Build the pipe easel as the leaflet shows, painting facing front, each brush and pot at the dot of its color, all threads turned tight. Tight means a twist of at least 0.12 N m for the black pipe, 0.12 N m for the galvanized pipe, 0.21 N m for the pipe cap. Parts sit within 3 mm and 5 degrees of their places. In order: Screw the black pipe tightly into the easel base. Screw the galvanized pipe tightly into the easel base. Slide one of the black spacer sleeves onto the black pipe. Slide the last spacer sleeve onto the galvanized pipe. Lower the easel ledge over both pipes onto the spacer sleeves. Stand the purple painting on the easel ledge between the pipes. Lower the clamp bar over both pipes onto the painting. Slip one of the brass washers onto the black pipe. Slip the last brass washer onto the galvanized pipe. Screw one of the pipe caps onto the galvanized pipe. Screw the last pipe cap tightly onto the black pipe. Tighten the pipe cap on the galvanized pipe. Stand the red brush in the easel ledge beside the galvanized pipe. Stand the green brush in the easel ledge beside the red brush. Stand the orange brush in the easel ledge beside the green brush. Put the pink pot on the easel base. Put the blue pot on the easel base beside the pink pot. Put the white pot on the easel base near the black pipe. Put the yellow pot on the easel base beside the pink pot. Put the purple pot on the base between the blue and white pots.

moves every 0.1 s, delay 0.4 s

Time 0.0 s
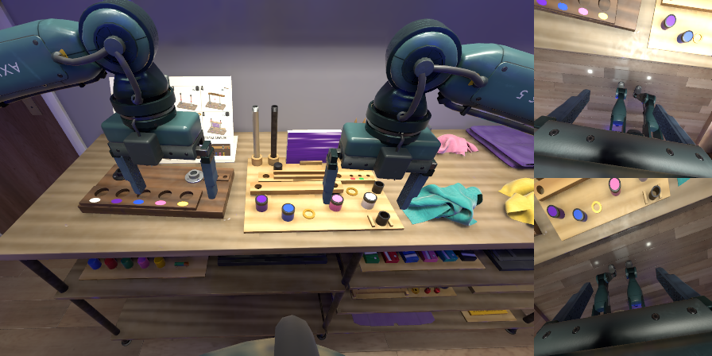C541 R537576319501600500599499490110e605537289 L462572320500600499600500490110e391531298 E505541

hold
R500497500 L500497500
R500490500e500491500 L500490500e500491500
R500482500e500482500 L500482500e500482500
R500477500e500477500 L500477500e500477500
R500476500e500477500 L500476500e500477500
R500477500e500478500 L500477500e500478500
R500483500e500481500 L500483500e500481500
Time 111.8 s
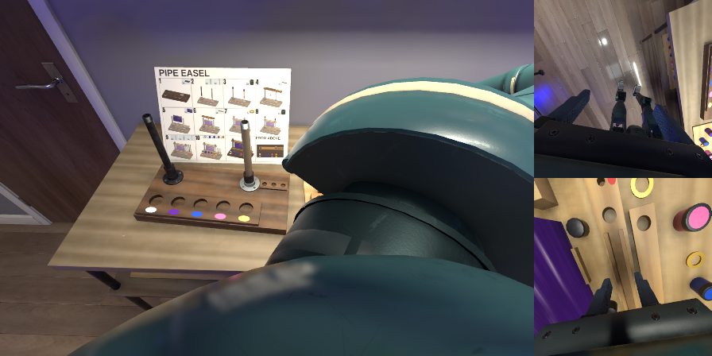C548 R577636367500600500496500400040e596531313 L401569242501600499556500583110e387528170 E444548

R500505500e500504501
R500505500e499503503
R500505500e499503503
R500506500
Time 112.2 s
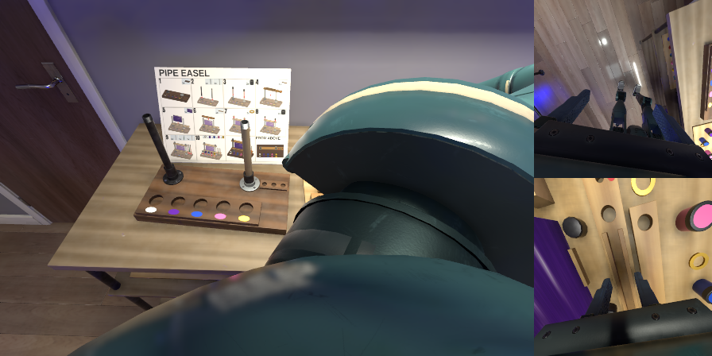C548 R577638367500600500496500400040e595531314 L401569242501600499556500583110e387528170 E444548

R500505500
R500505500
R500505500
R500505500
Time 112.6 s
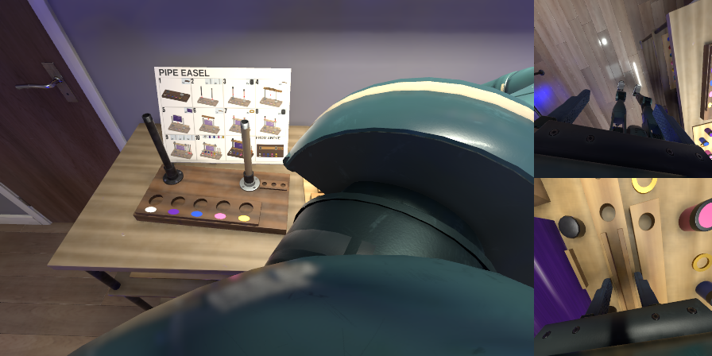C548 R577640367500600500496500400040e595533315 L401569242500600499556500583110e387527170 E444548

R500504500
hold
hold
hold
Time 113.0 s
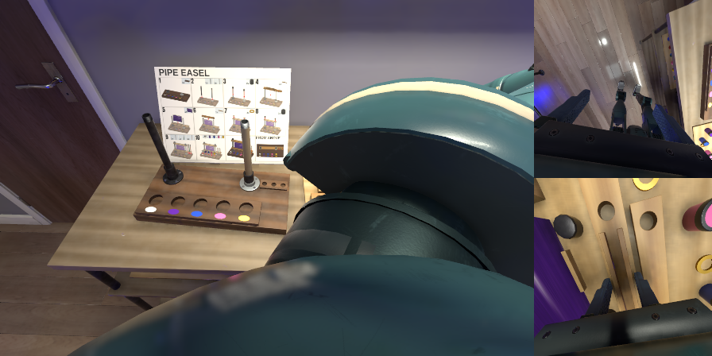C548 R577643367500600500496500400040e595534316 L401569242501600499556500583110e387527170 E444548

R500500500499500500460
hold
hold
hold
hold
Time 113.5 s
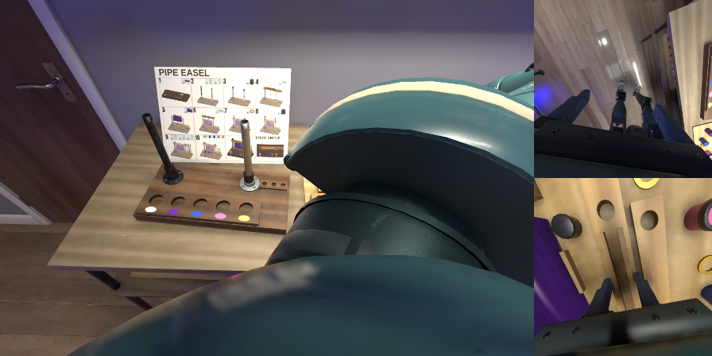C548 R577643367500600500496500400040e594534316 L401569242501600499556500583110e387527170 E444548

hold
R500489500
R500477500
R500466500e506488484
R499457500e507486479
R497449500e506482477
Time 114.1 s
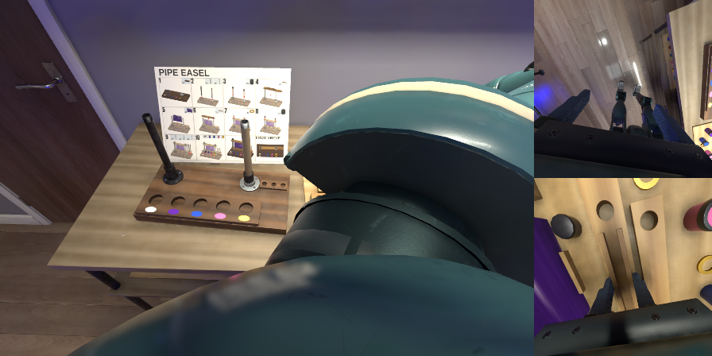C548 R577643367500600499496499400033e594534317 L401569242501600499556500583110e387527170 E444548

R494443500e503479479
R488441500e501481483
R481442500e499482487
R474447500500501500500e497485494
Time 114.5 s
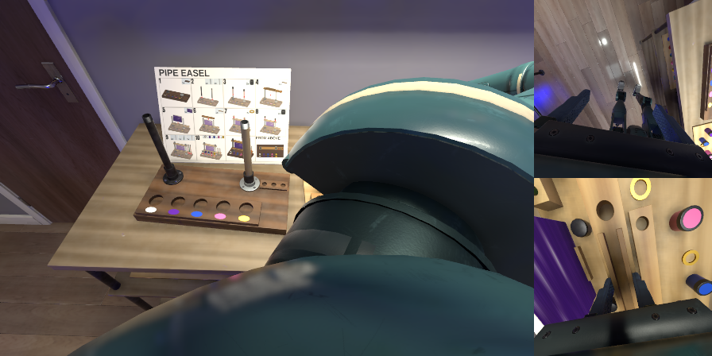C548 R576630367500600499496499400033e597529310 L401569242500600499556500583110e387528170 E444548

R466450500e496488500
R458456499
R452464499499501501500
R447471500
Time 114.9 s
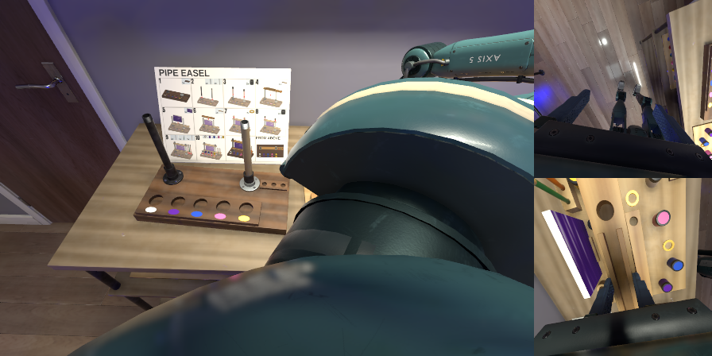C548 R571604367500600499496499400033e597520302 L401569242500600499556500583110e387528170 E444548

R443476500
R441481500501500500500e485505536
R440486500501501500500e482511541
R441491500
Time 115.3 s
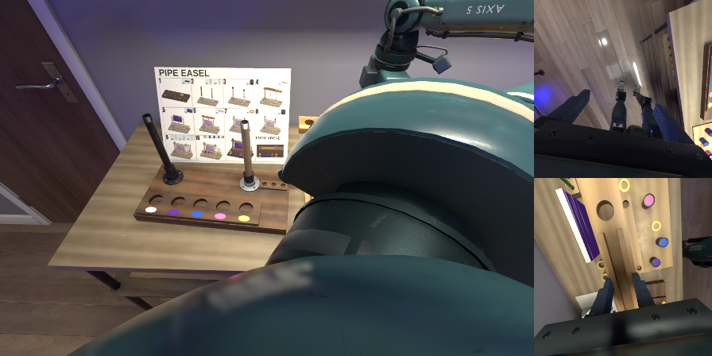C548 R554585367499600499494499400033e595515305 L401569242500600499556500583110e387528170 E444548

R440494499
R441497499500501501500
R441499500
R446500500
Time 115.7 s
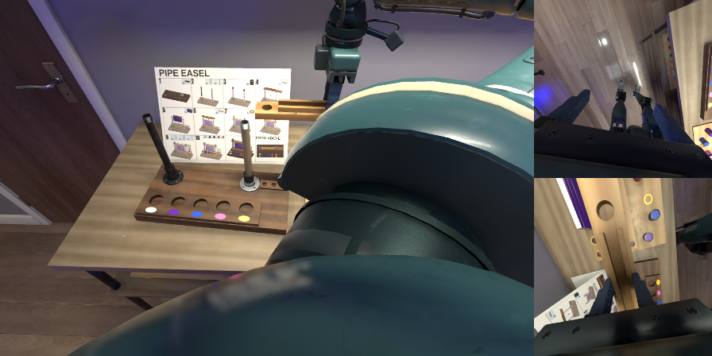C548 R528576367500600500492500400033e588517320 L401569242500600499556500583110e387528170 E444548

R449500499500501501500e444562538
R448500499e440544528
R442499499e436522522
R439500498500500500500e440504516
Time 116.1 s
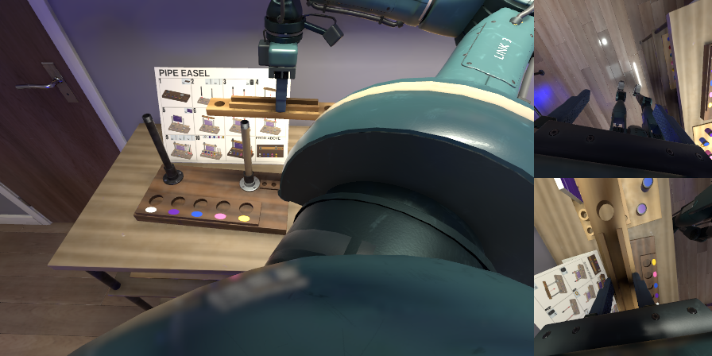C548 R502574366499600499491499400033e573531342 L401569242500600499556500583110e387528170 E444548

R437501498e443494511
R440502499e450487506
R444503499e455483502
R449503499e459481500
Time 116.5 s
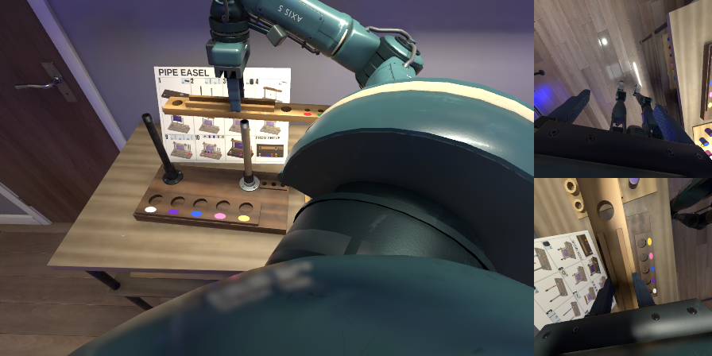C548 R478574366499600499490499401033e547551355 L401569242500600499556500583110e387527170 E444548

R458504499e465486498
R470504500500501501500e474496496
R481505500
R490506500
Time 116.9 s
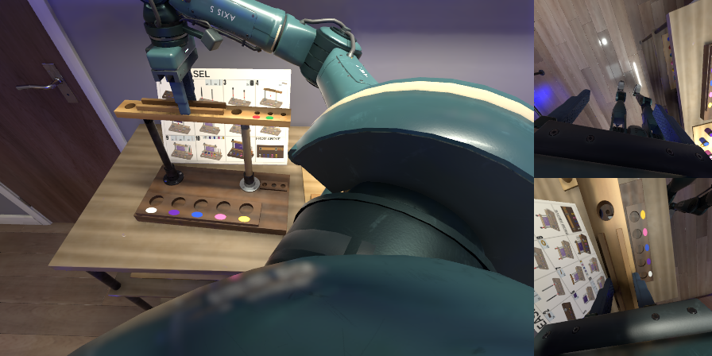C548 R452576365500600499490499401033e523547358 L401570242500600499556500583110e387528170 E444548

R496503500
hold
hold
hold
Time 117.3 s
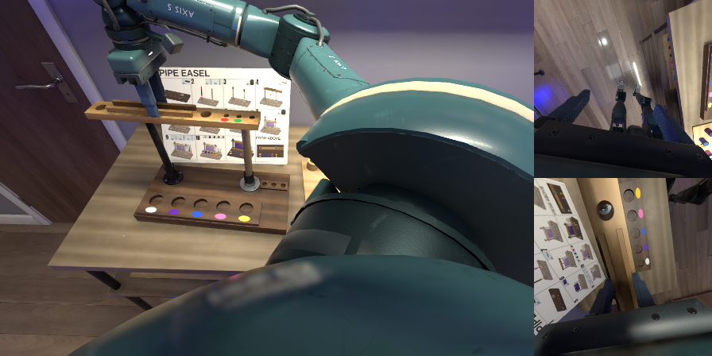C548 R438577365500600500489500401033e511543357 L401569242500600499556500583110e387528170 E444548

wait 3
R510499502
R521499505501500499500
R530500508
R534500509
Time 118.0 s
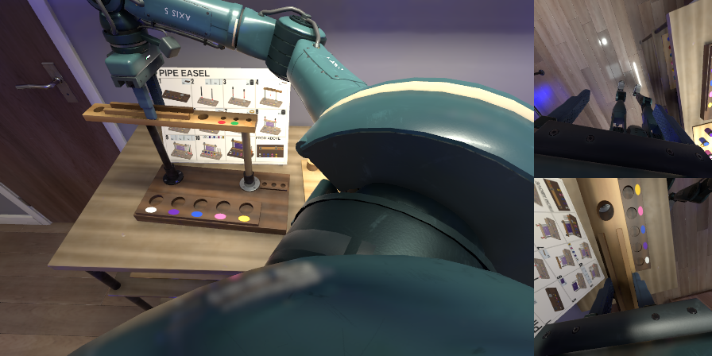C548 R436578365499600500489500401033e510543357 L401570242501600499556500583110e387528170 E444548

R534500509
R530500507
R521502505500500499500
R512503503
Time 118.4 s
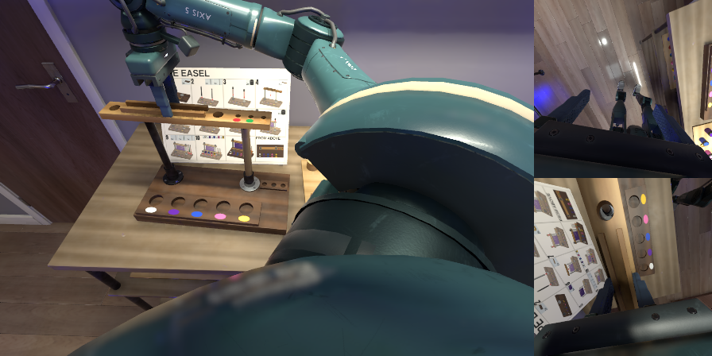C548 R446578368500600501489501401033e517543358 L401570242501600499556500583110e387528170 E444548

R505502501
hold
hold
hold
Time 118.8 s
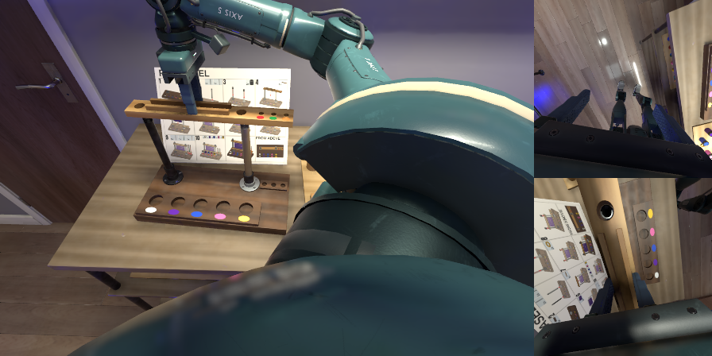C548 R457579370500600501489501401033e529544359 L401569242501600499556500583110e387528170 E444548

R500501500
R500503500
R500504500
R500504500
R500504500
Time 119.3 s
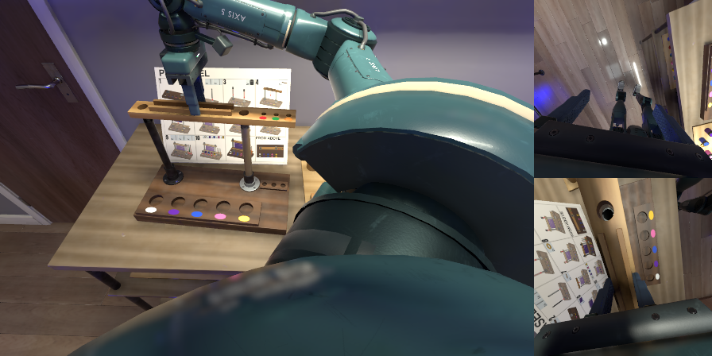C548 R458579371500600501489501401033e531544358 L401570242501600499556500583110e387528170 E444548

R500504500
R500504500
R501503500
hold
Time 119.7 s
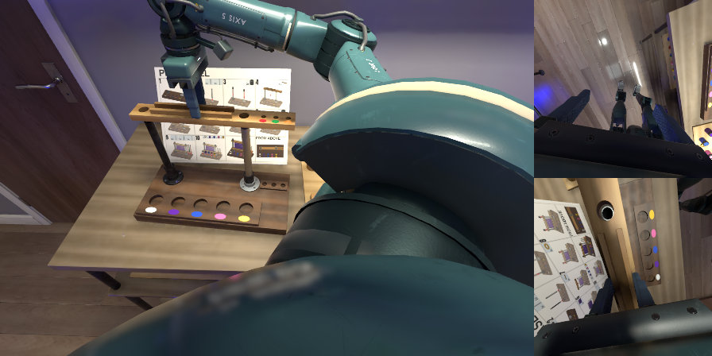C548 R458581371500600501489501401033e531545358 L401570242501600499556500583110e387528170 E444548

R500500500
hold
hold
R500509500
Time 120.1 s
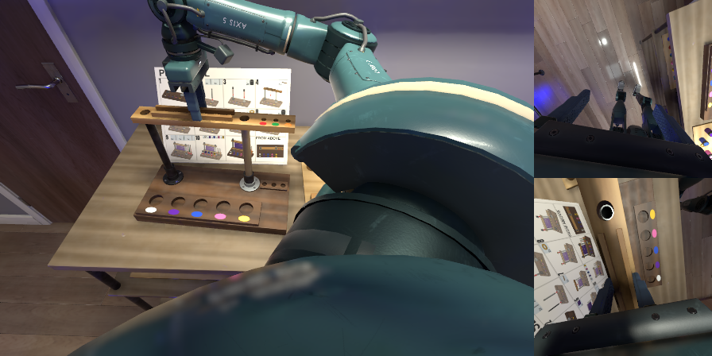C548 R458583371500600501489501401033e531545358 L401570242501600499556500583110e387528170 E444548

R500520500
R501529500
R501532500
R500533500
R500533500
R500533499
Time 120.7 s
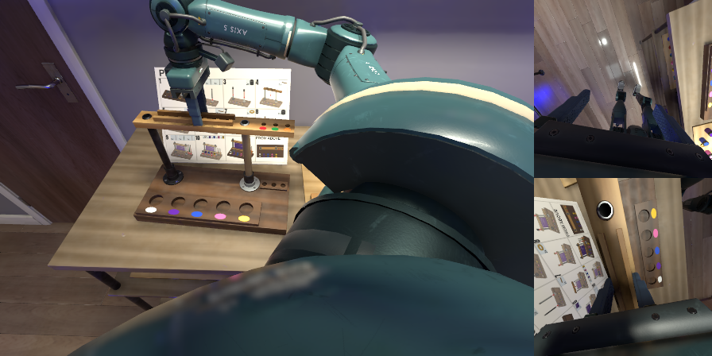C548 R458588371500600501489501401033e532547358 L401570242501600499556500583110e387528170 E444548

R500533499
R501533500
R501532500
R500527500
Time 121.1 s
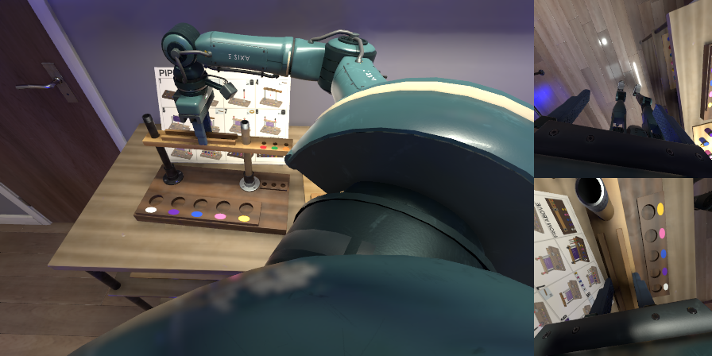C548 R458603371500600501489501401033e533551358 L401570242501600499556500583110e387528170 E444548

R500521500
R500515500
R500509500
R500504500
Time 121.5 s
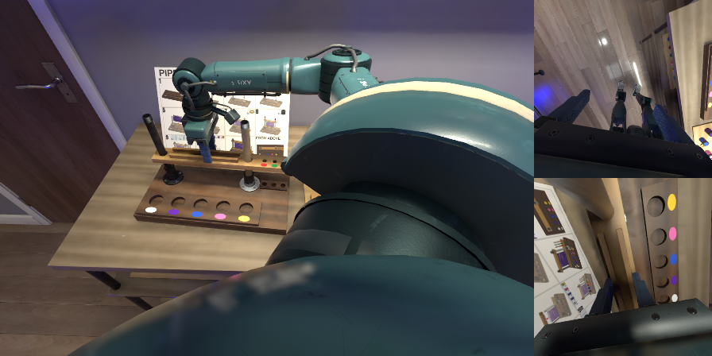C548 R458618371500600501489501401033e533556357 L401570242501600499556500583110e387528170 E444548

hold
hold
R501500500500500500513
hold
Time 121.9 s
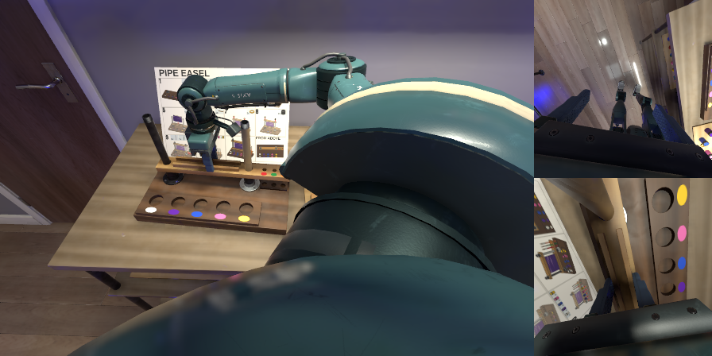C548 R458625371500600501489501401033e532558357 L401570242501600499556500583110e387528170 E444548

hold
hold
hold
hold
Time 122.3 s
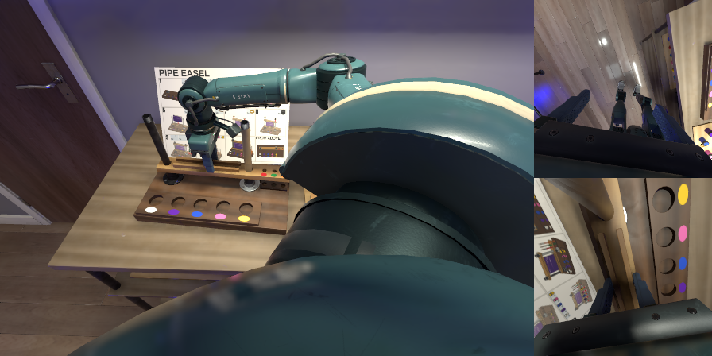C548 R458626371500600501489501401039e532558357 L401570242501600499556500583110e387528170 E444548

R500489500500500500490
R501477501
R504464502500505500500
R509458505500512500500
R524461514500521500500
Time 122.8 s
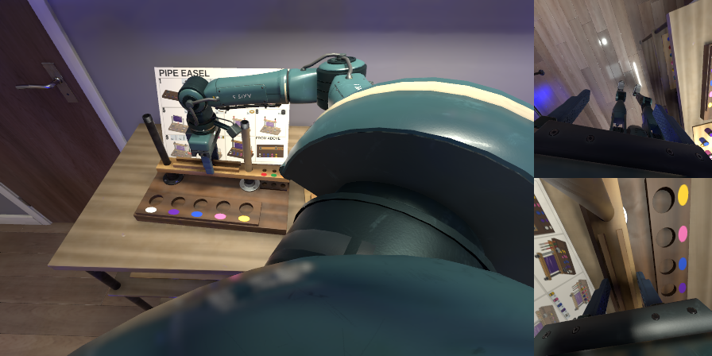C548 R459625371500600501489501401045e532558357 L401570242501600499556500583110e387528170 E444548

R541470523500529500500
R551481528500534500500
R553490529499538500500
R555496530499541499500
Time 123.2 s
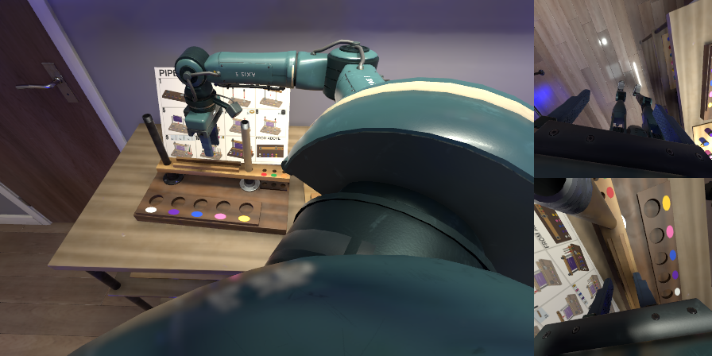C548 R462609373500600501477501403036e535554357 L401570242501600499556500583110e387528170 E444548

R554498529500542499500
R555500527500544500500
R558500524500546500500
R559500519500547500500
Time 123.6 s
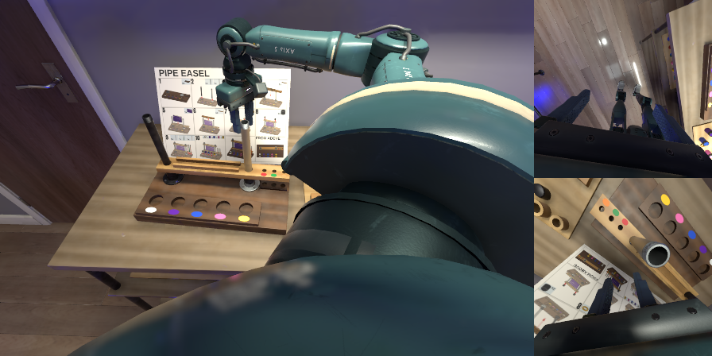C548 R484602385500600500429500430036e552548354 L401570242501600499556500583110e387528170 E444548

R559500514501546500500e528490483
R562500510500547499500
R562499505500547500500
R563499500500546500500
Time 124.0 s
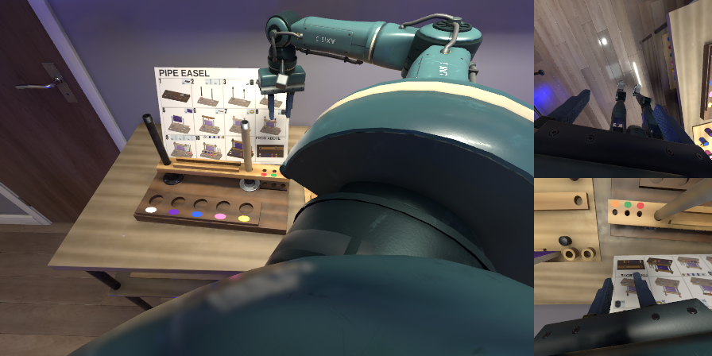C548 R509602397500600500400500491036e565542348 L401570242501600499556500583110e387528170 E444548

R562500495500544499500e524489475
R561500490500541499500
R560501488500539500500
R558502487500535500500
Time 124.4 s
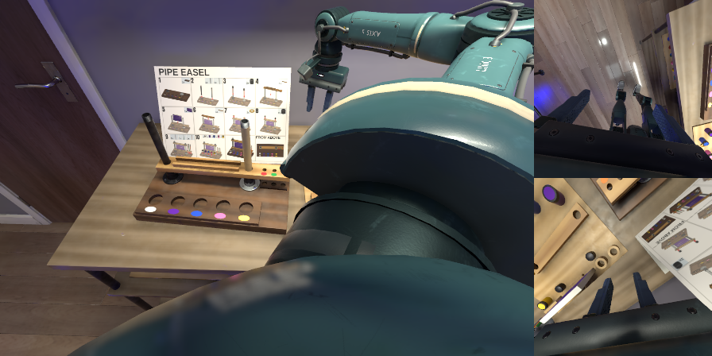C548 R537601400500600500419500559036e577536339 L401569242501600499556500583110e387527170 E444548

R554502488500530500500e514493478
R545503490500523500500e511498482
R536505492500517500500
R524507494500510499500
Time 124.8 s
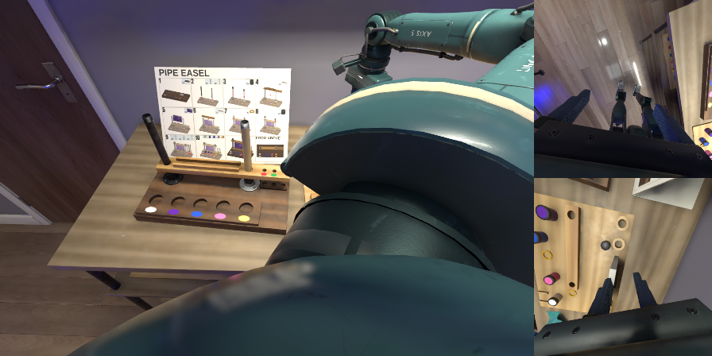C548 R564602396500600500469500595036e587531327 L401569242501600499556500583110e387528170 E444548

R513507497500504499500
R506504499
hold
R500500500500500500500
